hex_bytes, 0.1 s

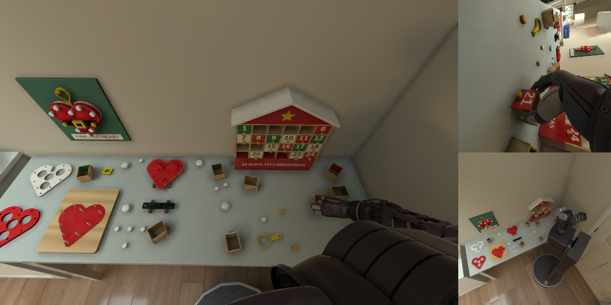R 335 708 306, 1 82 57, -100 0 2, 44, tips 13 10 105, 20 67 105, 5 67 105, -9 34 55, -18 33 50. Base. Head -26 52. Camera 1521, 0 78 62, 100 0 0

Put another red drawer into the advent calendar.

800800800800800800A9E8018627F37F37D88008007D87F48018037E58008007F3800800800800800
